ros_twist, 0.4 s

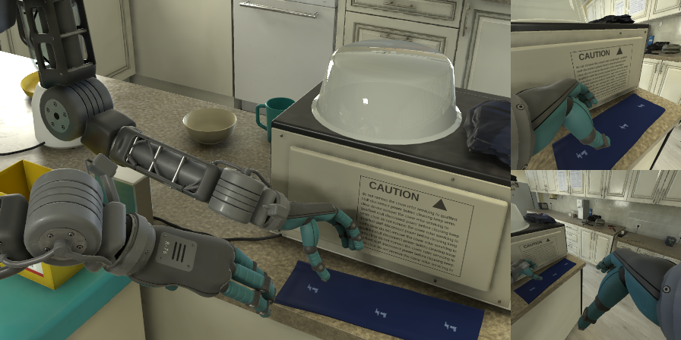R 559 -50 1182, -6 49 -87, 95 30 11, 96, tips 15 -12 123, 21 106 124, 4 106 125, -13 107 122. L 577 297 998, 54 3 -84, -24 -95 -19, 71, tips 15 -4 125, 21 -90 125, 4 -90 125, -12 -91 122. Camera 903 -564 1699, -43 75 -50, 87 50 0

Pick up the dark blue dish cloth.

right_twist: {linear: {x: 0.000, y: 0.000, z: 0.000}, angular: {x: 0.00, y: 0.00, z: 0.00}}
right_gripper: {position: 0.096}
right_thumb: {thumb_x: 0.000, thumb_y: 0.000, thumb_z: 0.000}
right_index: {index_x: 0.000, index_y: 0.000, index_z: 0.000}
right_middle: {middle_x: 0.000, middle_y: 0.000, middle_z: 0.000}
right_ring: {ring_x: 0.000, ring_y: 0.000, ring_z: 0.000}
left_twist: {linear: {x: 0.075, y: 0.014, z: -0.082}, angular: {x: -0.06, y: -0.04, z: 0.36}}
left_gripper: {position: 0.071}
left_thumb: {thumb_x: 0.000, thumb_y: 0.000, thumb_z: 0.000}
left_index: {index_x: 0.000, index_y: 0.000, index_z: 0.000}
left_middle: {middle_x: 0.000, middle_y: 0.000, middle_z: 0.000}
left_ring: {ring_x: 0.000, ring_y: 0.000, ring_z: 0.000}
